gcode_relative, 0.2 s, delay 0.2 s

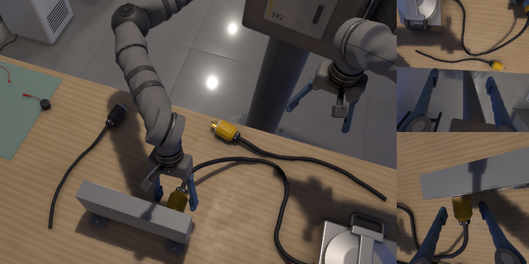R 679 -75 107, 24 21 -95, 16 -97 -17, 84. L 383 162 282, 0 0 -100, 5 -100 0, 124. Camera 933 96 1014, -44 -20 -87, -46 89 2

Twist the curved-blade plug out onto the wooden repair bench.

T1 G91 G1 X0.4 Y0.4 Z-1.0
